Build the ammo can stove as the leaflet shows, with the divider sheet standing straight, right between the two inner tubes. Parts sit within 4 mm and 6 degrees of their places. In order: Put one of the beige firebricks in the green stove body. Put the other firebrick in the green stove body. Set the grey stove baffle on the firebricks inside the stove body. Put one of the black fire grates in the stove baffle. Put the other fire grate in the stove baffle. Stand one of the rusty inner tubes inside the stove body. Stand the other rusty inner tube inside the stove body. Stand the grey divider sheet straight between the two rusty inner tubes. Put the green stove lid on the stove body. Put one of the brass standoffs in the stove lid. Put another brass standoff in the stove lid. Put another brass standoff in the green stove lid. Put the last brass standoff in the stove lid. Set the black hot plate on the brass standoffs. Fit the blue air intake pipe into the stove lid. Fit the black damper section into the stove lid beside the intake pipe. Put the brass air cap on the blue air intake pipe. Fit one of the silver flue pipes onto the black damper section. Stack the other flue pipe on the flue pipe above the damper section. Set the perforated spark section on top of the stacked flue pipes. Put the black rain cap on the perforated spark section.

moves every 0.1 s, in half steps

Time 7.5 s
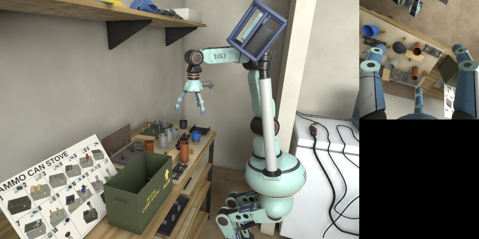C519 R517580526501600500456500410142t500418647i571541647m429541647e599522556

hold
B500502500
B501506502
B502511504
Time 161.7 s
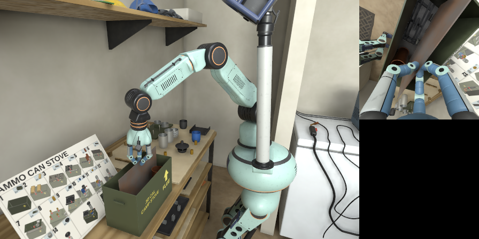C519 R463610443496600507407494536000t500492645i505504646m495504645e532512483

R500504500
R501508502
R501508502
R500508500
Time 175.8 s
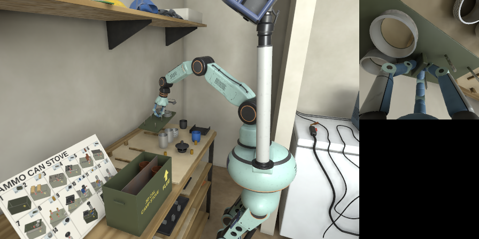C519 R463624632477597510463501407005t500485645i503507646m494508644e533531570

R522412433
R518422421
R516432414
R513444404496498499500
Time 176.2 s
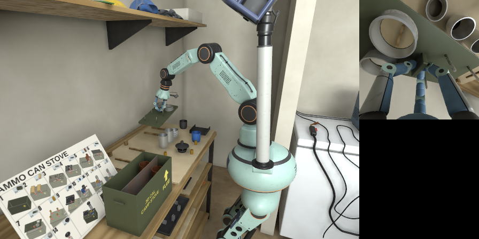C519 R467609615477597510464501407005t500485645i503507646m494508644e539513557

R509454399
R504468394496500501500
R502476395
R499482392
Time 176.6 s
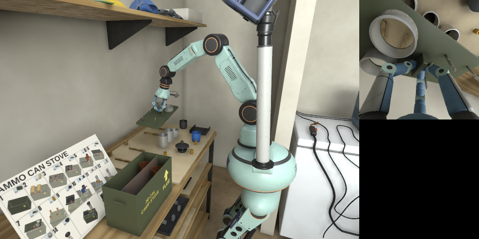C519 R467603592477597508464499407005t500485645i503507646m494508644e545502544

R499486392496500501500
R499488392
R499486392
R499486392496500499500
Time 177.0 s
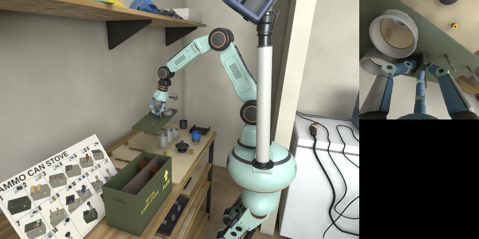C519 R467601568476597508464499407005t500485645i503507646m494508644e550497533

R499486392
R499486392496498501500
R498486390
R499486392496500501500
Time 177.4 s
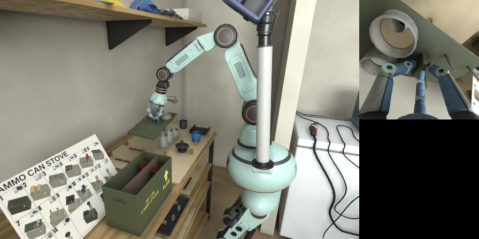C519 R466600544476597506464497407005t500485645i503507646m494508644e553493525

R499486392
R497488394496500501500t500526484i470477467
R499488392
R499486394496500501500
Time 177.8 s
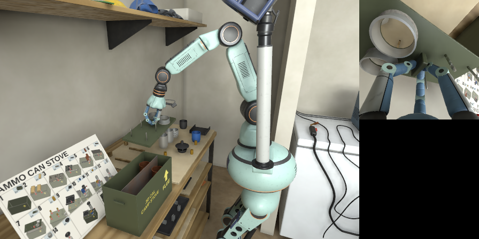C519 R466598521476597506464496407005t500485645i503507646m494508644e555492518

R499486392
R498486390
R499488392496500501500
R497488392
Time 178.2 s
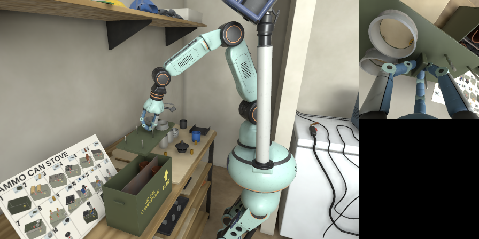C519 R465596497475597505463495407005t500485645i503507646m494508644e555492512

R496488390496498501500
R497490392496498501500
R497494394
R496500403496500501500
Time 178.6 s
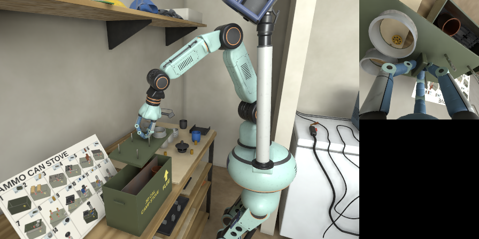C519 R464596473475597504464495407005t500485645i503507646m494508644e551494504

R493506414
R490512440496500501500
R492516465
R496508487
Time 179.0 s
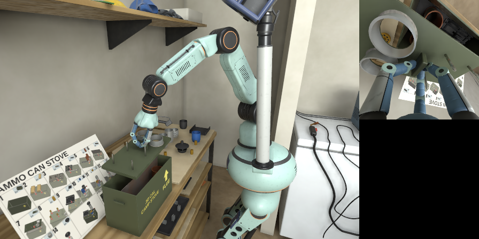C519 R462600462475597503464494407005t500485645i504507646m494508644e546498497

R499498498
hold
hold
Rt500526485i469478466m525481476
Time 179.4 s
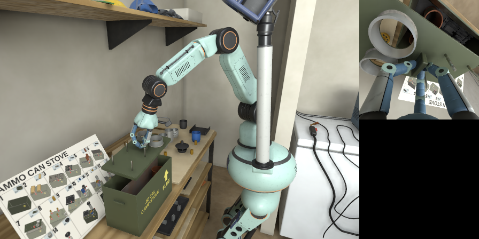C519 R462600462474597503464493407005t500485645i503507646m494508644e545498497

R502494501498500501500
hold
hold
hold
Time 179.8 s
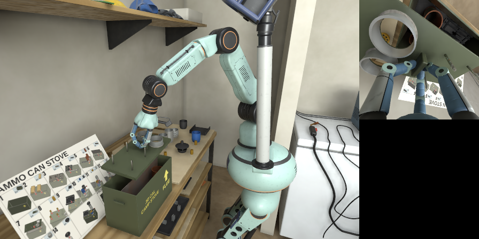C519 R462600462474597502464493407005t500485645i503507646m494507644e546498497

hold
hold
hold
hold
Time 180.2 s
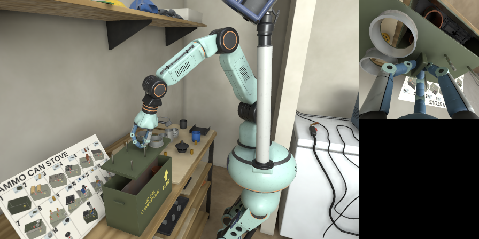C519 R462600462474597502464493407005t500485645i503507646m494507644e546498497

R504496486496498499500
R507498469491498498500
R510498457491498498500
R510498451489498497500
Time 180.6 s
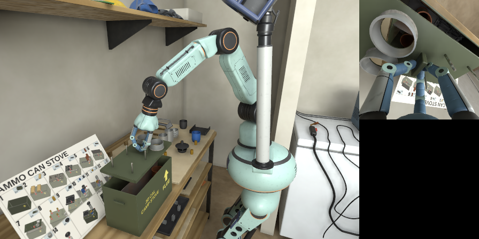C519 R463601454476597497465489407005t500485645i503507646m494507644e545499496

R511502453489498497500
R509506462491498497500
R507510475493500498500
R504512486494500500500
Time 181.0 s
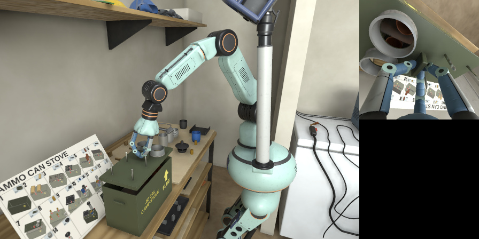C519 R465604447478597492465484408005t500485645i503507646m494507644e543500493

R503514495
R502512499
Rt500527483i470478468
R502496501
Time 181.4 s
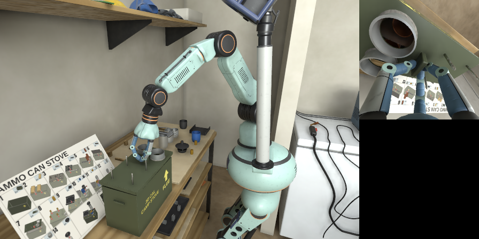C519 R465607446478597491465483408005t500485645i503507646m494507644e542501492

hold
hold
hold
R501496502
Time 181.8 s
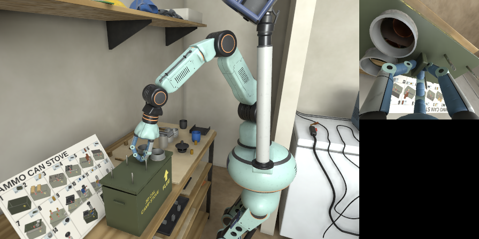C519 R465607446478597491465483408005t500485645i503507646m494507644e542501492

R499498502496500499500
R499500502495500497500
R501502502
R502504499
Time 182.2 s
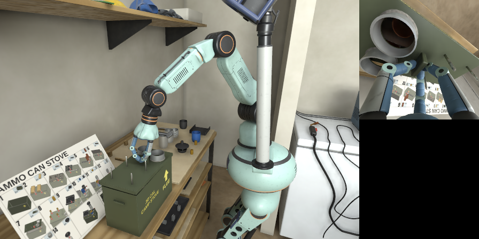C519 R465608447479597489465482408005t500485645i503507646m494507644e541502493

R502504499
R502504499
R502504501
R502504501
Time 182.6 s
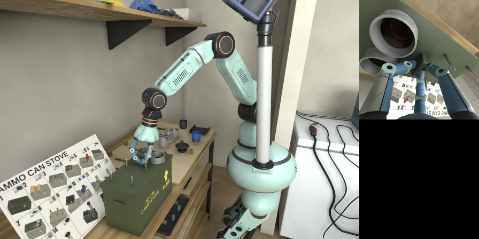C519 R465611446479597489465482408005t500485645i503507646m494507644e541502492

R500502500
R500502500
R502504501
R502502501
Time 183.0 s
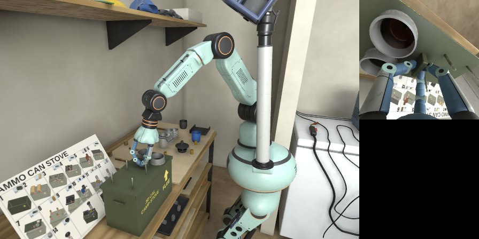C519 R465612446479597489465482408005t500485645i503507646m494508644e540503492

hold
hold
R500494500
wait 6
Ri471478468m524481476
R500500500500500500500t500519489i479483479m517486484
Rt500506497i495494495m504496496
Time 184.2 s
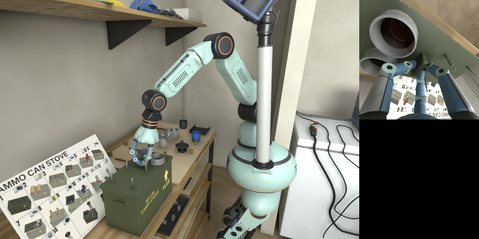C519 R465612446479597489465482408005t500485645i503507646m494508643e540503492

Rt500499500i504500500m496501500
Rt500497500i506501500m494501500
R502500501t500495500i508502500m492502500
Rt500492500i516505500m489502502
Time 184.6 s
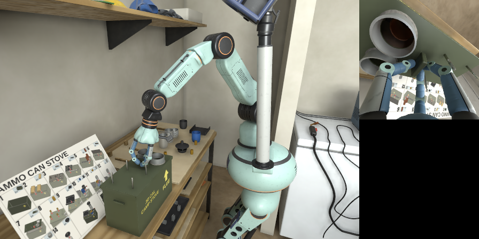C519 R465612446479597489465482408015t500482645i509509646m489510643e540503492

Rt500493501i516504500m489502503
Rt500499501i510502500
R500498500i503500501m498500502
R500488500i498499500
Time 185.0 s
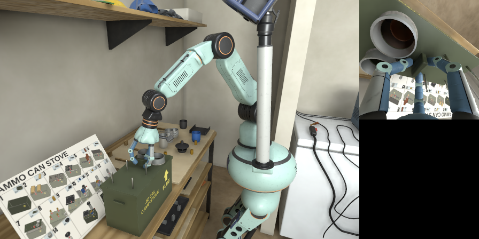C519 R465612446479597489465482408032t500477646i522512646m479512646e540503492

R500476500i498499500
R500460500i498499500m501500500
R500450500
R500454500i499500500m501500500
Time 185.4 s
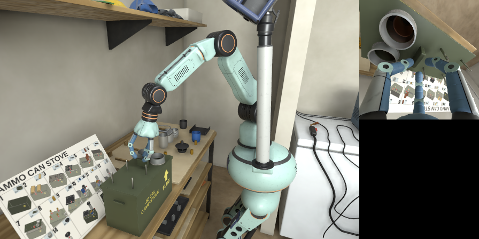C519 R465604446479597489465482408029t500478646i520511647m480511647e543501493

R500464500i499500500
R500482500
R500494500
hold
hold
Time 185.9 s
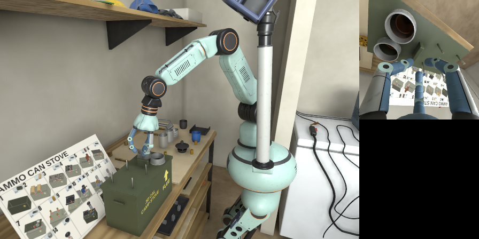C519 R465599446479597489465482408028t500478646i519511647m480511647e545499494

hold
R507492515498504499500t500497500i502502500m498501500
R514486533498506499500
R526492557499508496500i502501500
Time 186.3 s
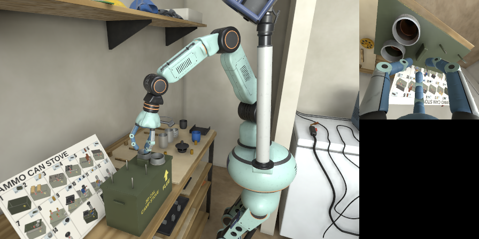C519 R467597451479597488462481409032t500475646i521512647m479512647e547498497

R536506577498512492500m499501500
R541518588498514492500
R540524592498514492500
R543526594498514492500
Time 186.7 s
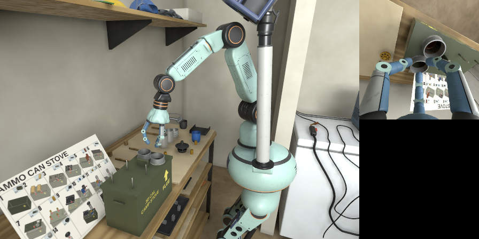C519 R476601471484598488452481414034t500475646i521512647m478512647e553493505

R542528592498514492500
R542532592497514490500
R540532592497514490500
R541532594500516492500
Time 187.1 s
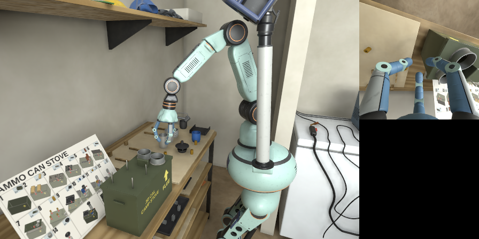C519 R485608491488598486442482421034t500475646i521512647m478513647e558491512

R542532592500516492500
R542530592500514492500
R540530592500514492500
R542532592500514492500
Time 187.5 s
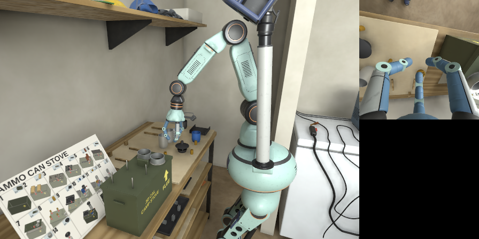C519 R495615511492599486432485428034t500475646i521512647m478513647e560490518

R543532594500514492500
R543532594500514492500
R543532596500516492500
R543532594502516491500
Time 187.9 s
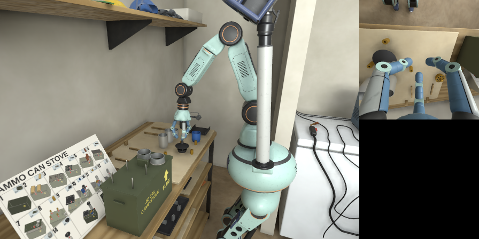C519 R505622532496599485424487437034t500475646i521512647m478513647e559491524

R543532594502514491500
R540532592502514491500
R541534596502514491500
R541532594502514491500
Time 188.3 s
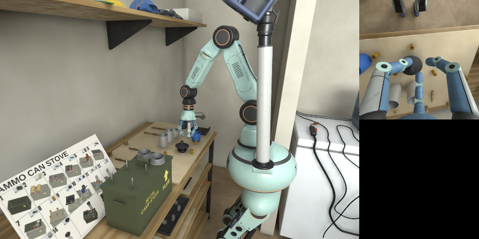C519 R514629552501599484417492445034t500475646i521512647m478513647e555494533

R543534594502516491500
R542536590502514491500
R540540590502514491500
R536542583502512491500
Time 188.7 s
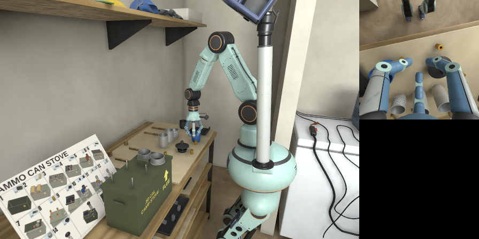C519 R523637572505599484411497455034t500475646i521512647m478513647e552500546

R530542572502510493500
R521538550503508495500
R512532528
R503518511
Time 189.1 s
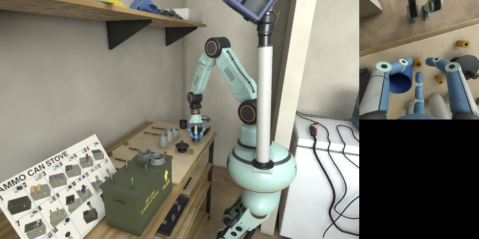C519 R528645581507598484409500459034t500475646i521512647m478513647e549506557

hold
hold
hold
R500502500
hold
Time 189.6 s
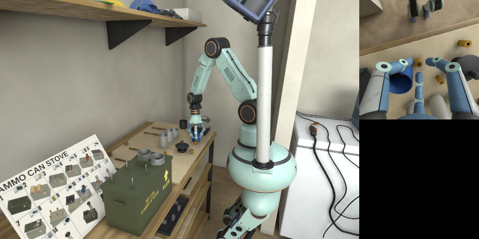C519 R528645581507599484409500459034t500475646i521512647m478513647e549507557

hold
hold
R496510499
R492520500
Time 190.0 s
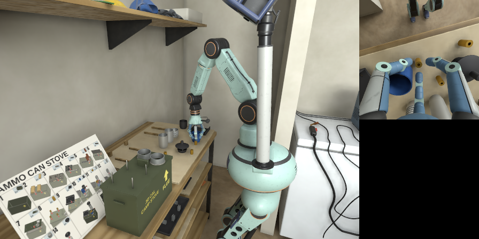C519 R527646581507599484409500459034t500475646i521512647m478513647e548507557

R494528502
R496530501
R500526500
R500518500
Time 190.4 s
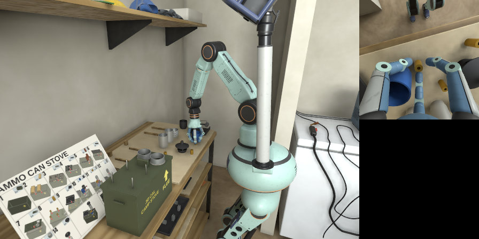C519 R526652581507598484409500459034t500475646i521512647m478513647e545512561

R500510500
hold
hold
Rt500505500i495497500m505497500
hold
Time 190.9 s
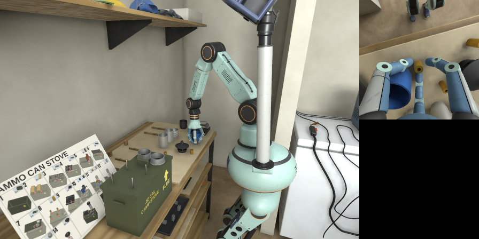C519 R526653581507599484409500459029t500477646i519511647m480511647e544512561

Rt500505500m505497500
Rt500505500i495497500m505497500
Rt500505500i495497500m505497500
Rt500505500i495497500m505497500
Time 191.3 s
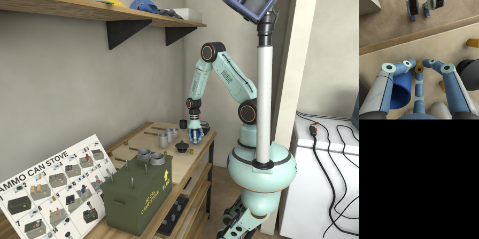C519 R526653581507599484409500459016t500483647i514508647m486508647e544512561

Rt500505500i495497499m505497499
Rt500501500i498499499m502499499
Rt500504497i493496496m507496496
Rt500508495i488493493m512493493
Rt500511494i486492492m515491491
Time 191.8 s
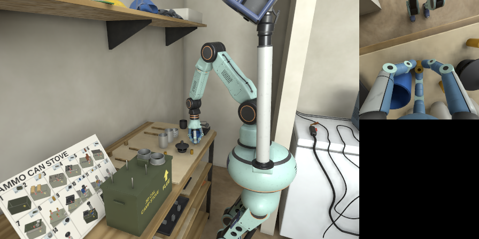C519 R526653581507599484409500459013t500485646i512507646m487507647e544512561

Rt500509496i489494494m512493493
Rt500507497i491496495m510494494
hold
hold
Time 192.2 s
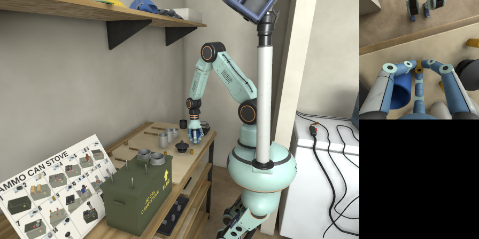C519 R526653581507599484409500459012t500485646i512506646m487507647e544512561

R502480499m510494495
R504460493500502500500
R503442474500504500500
R496434453500506500500
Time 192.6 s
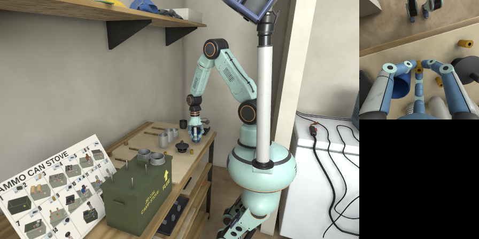C519 R527645579507599484408500460013t500485646i512507646m487507647e548507556

R484436432500510500500t500508497i490495495m512493494
R471446419500514500500t500509496i489494494m513492493
R463454411500516500500t500510495i487493493m515491491
R461460412500516500500
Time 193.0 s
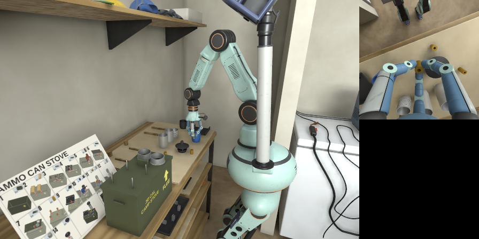C519 R521633562505599485405500469012t500485646i512506646m488507647e553497541

R456464411500516500500
R455468411498516501500
R452470410499518502500
R452470410501518502500
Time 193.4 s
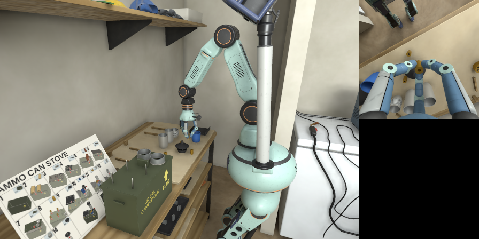C519 R512626543503599486402500482012t500486646i512506646m488507647e556493530

R451470408500518500500
R451470408498518501500
R450470409499518502500
R450470411499516502500
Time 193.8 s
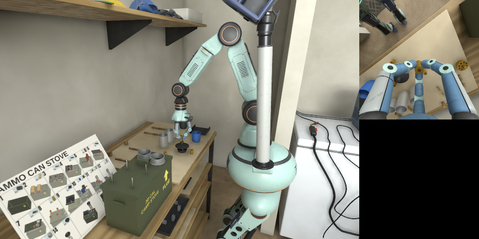C519 R501619523501599487400500495012t500486646i512506646m488507647e557491522

R451470408500518500500
R451470408500518500500
R449470407499518502500
R450470409499518502500
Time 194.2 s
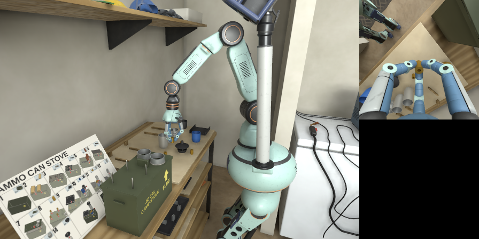C519 R491612503499599488400500508012t500486646i512506646m488507647e556491516

R452472410500516500500
R452472410500516500500
R454470409498518501500
R453470408498518501500
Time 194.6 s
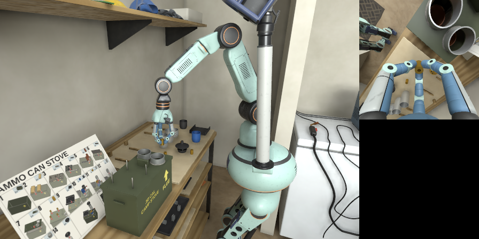C519 R480606483498599489402500521012t500486646i512506646m488507647e551494509

R452470410500516500500
R452470410500516500500
R452472410500518500500
R455472411501518502500
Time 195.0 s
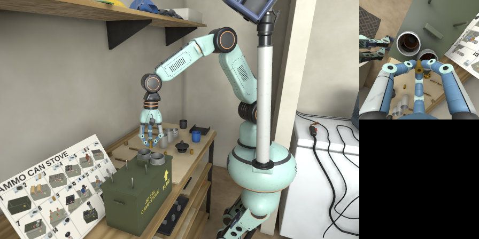C519 R470600463497599490406500534012t500486646i512506646m488507647e544499501

R454470409501518502500
R453472412500516500500
R451476412500516500500
R450478409500518500500i488494493
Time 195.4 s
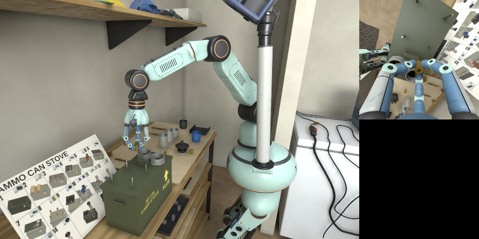C519 R459594444496600492411500546012t500486646i512506646m488507647e535507490

R450484409500516500500
R448494409500516500500
R449510419499514502500
R456524436499510502500
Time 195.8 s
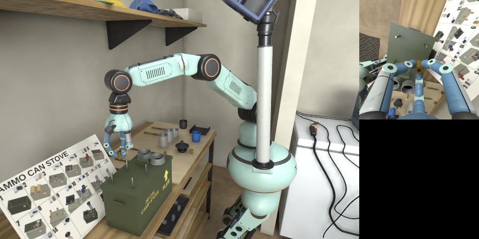C519 R448593425495600494417500556012t500486646i512506646m488507647e524525476

R468530457498506501500
R479528479
R489516493
hold
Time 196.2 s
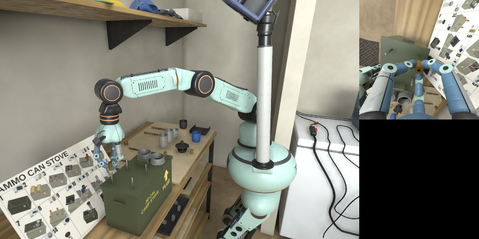C519 R443598419495600493419500558012t500486646i512506646m488507647e519537470

hold
hold
hold
hold
hold
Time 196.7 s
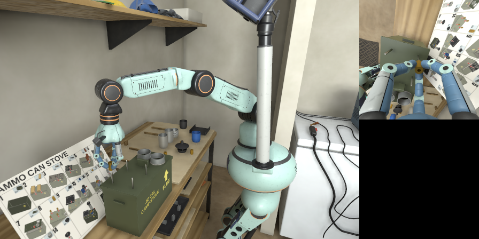C519 R443598419495600493419500558012t500486646i512506646m488507647e519537470

R498502501502502499500i488495494
R498504501505502496500
R498508501507500494500
R498508501t500508496i490496495m513492492
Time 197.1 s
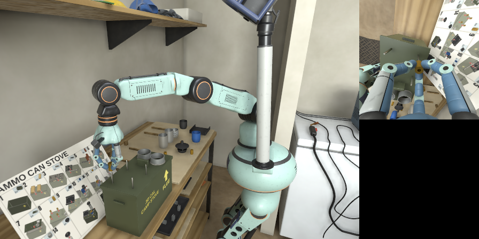C519 R443599419498600496419500559012t500486646i512507646m488507647e517543468

R500510500t500506497i492497497m511493494
R501510502
R500510500
R500510500i491496496
